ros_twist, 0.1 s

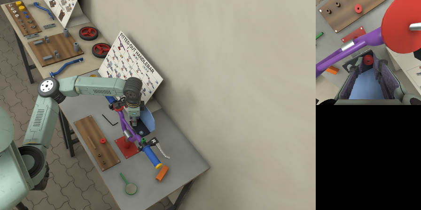R 721 62 163, 11 0 -99, 49 87 5, 26. Base. Camera 257 -554 1263, 44 45 -78, 82 -56 14

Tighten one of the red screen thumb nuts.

twist: {linear: {x: -0.004, y: 0.001, z: -0.001}, angular: {x: -0.02, y: 0.02, z: -0.03}}
gripper: {position: 0.023}
cmd_vel: {linear: {x: 0.000, y: 0.000}, angular: {z: 0.00}}
